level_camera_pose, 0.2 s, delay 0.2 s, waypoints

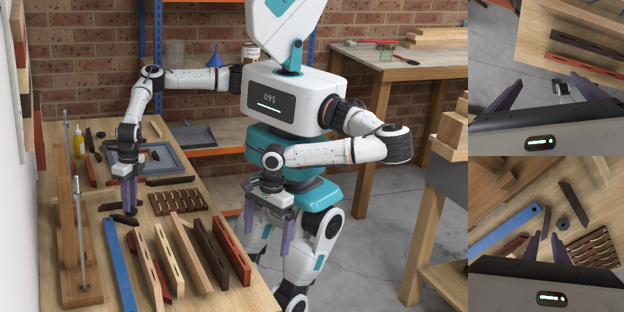R -296 884 1487, 0 100 0, 36 0 93, 29. L 138 819 1222, 0 100 0, -70 0 72, 128. Base. Camera 957, 2 42 91, 100 -6 0
R426721622500600500536500593029 L534705556500600500430500572128 B500500500

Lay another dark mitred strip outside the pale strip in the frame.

R426731621500600500536500593030
